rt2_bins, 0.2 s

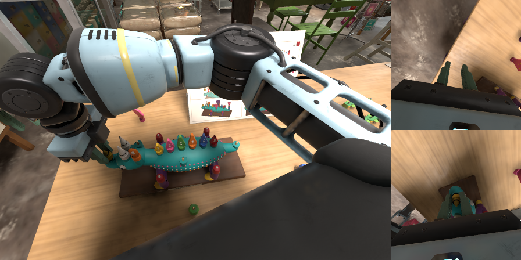R 457 110 129, 0 -1 -100, 92 -39 0, 20. L 611 280 163, 0 -1 -100, 12 -99 1, 27. Base. Camera 198 -29 474, 56 -24 -80, -39 -92 0

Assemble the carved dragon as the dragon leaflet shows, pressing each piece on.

0 128 128 120 128 128 128 255 128 128 128 128 128 128 193 128 128 128
